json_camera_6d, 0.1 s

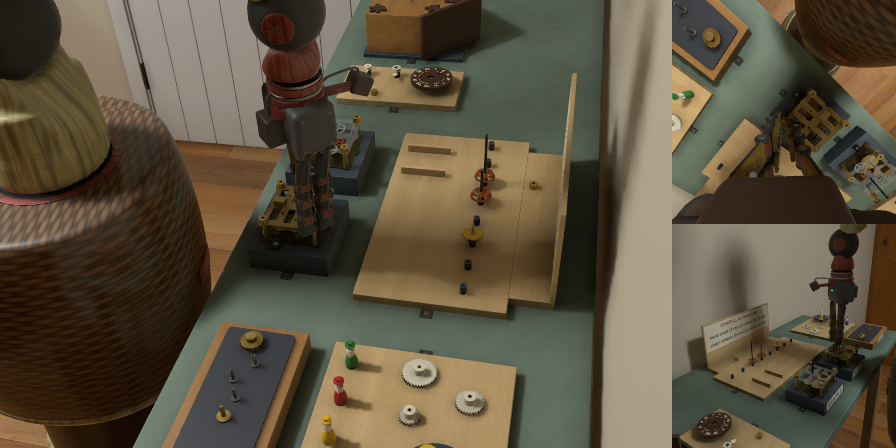R -32 -12 1061, 7 76 65, -48 -54 69, 9. Camera 744, -8 -76 -64
{"arm": {"position": [-0.032, -0.012, 1.061], "rotation": [-0.874, 0.360, -0.326, -0.480, -0.541, 0.690], "gripper": 0.009}}

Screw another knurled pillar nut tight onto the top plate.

{"arm": {"position": [-0.032, -0.012, 1.061], "rotation": [-0.878, 0.354, -0.321, -0.473, -0.544, 0.693], "gripper": 0.019}}
